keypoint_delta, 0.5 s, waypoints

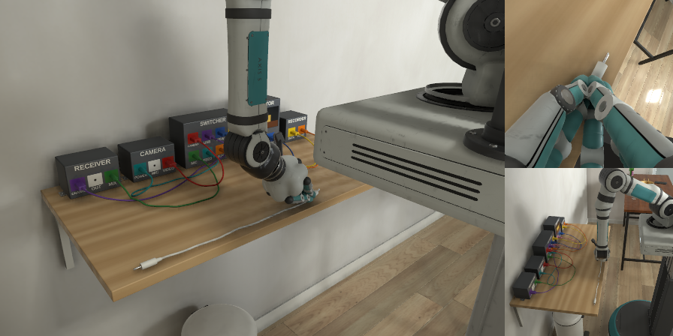R 130 398 811, 54 65 52, 51 23 -82, 4, tips 0 -10 151, 7 -4 151, 11 5 152, 2 7 150, -3 -1 149. Base. Camera 1336, 0 38 93, 100 -1 0

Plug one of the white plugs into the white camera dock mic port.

R501498500502502496498500503t500518491i482508490m482485490r504484493l514504493 B500500500
